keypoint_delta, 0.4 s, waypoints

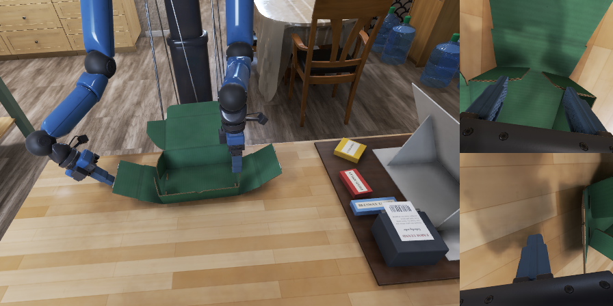R -430 674 624, 60 80 6, 79 -60 8, 0. L -9 613 642, 0 100 -2, 10 -2 -99, 81. Base. Camera 705, -3 67 74, 100 4 0

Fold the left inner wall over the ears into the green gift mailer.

R511497500497502500498502500 L501505498499502500498499509
